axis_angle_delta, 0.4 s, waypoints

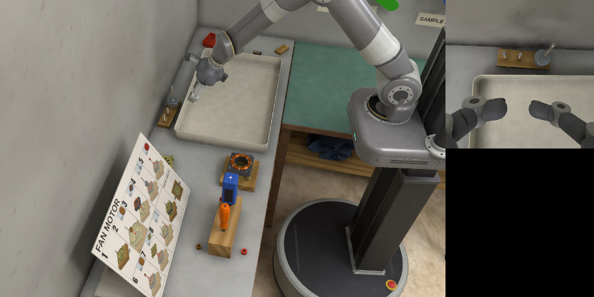R 689 -204 171, 44 -15 -88, -21 -98 6, 25, tips 0 -27 158, 30 124 157, 0 21 160, -30 124 158. Camera 572 1062 1255, 0 -67 -74, -100 -4 3

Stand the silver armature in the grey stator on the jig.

position: 5.9 -7.5 -1.8; rotation: -0.78 -0.58 -0.24 1.5; gripper: 2.4; thumb: 0.0 0.3 0.1; index: 0.0 0.1 -0.1; middle: 0.0 0.2 0.0; ring: 0.0 0.1 -0.1
